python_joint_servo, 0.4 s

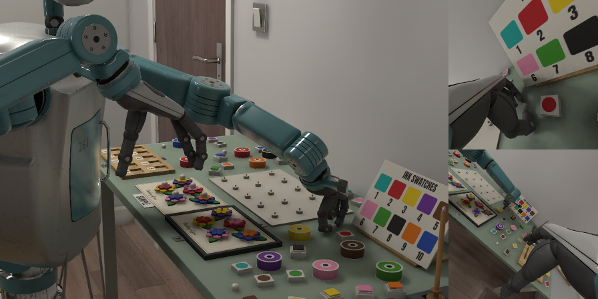R joints 110 98 -70 136 -76 75 -168, 361 -324 263, 0 0 -100, 86 50 0, 96, tips 15 -12 123, 21 106 124, 4 106 125. L joints 85 -7 -94 34 47 -87 108, 653 98 -3, 0 1 -100, -50 -87 0, 13, tips 17 -27 107, 18 -67 108, 6 -43 75. Torso joints 243. Base. Camera 562 -1302 564, -10 96 -27, 99 10 0
right.servo_j([1.926, 1.702, -1.222, 2.376, -1.328, 1.304, -2.936])
right.gripper.move(0.096)
right.move_thumb(0.015, -0.012, 0.123)
right.move_index(0.021, 0.106, 0.124)
right.move_middle(0.004, 0.106, 0.125)
left.servo_j([1.489, -0.122, -1.643, 0.594, 0.821, -1.513, 1.886])
left.gripper.move(0.013)
left.move_thumb(0.017, -0.027, 0.107)
left.move_index(0.018, -0.067, 0.108)
left.move_middle(0.006, -0.043, 0.075)
torso.move(0.243)
base.move(0.000, 0.000, 0.000)

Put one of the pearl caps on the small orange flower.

left.servo_j([1.488, -0.123, -1.644, 0.593, 0.820, -1.511, 1.886])
left.gripper.move(0.005)
left.move_thumb(0.017, -0.032, 0.107)
left.move_index(0.018, -0.061, 0.108)
left.move_middle(0.006, -0.044, 0.074)
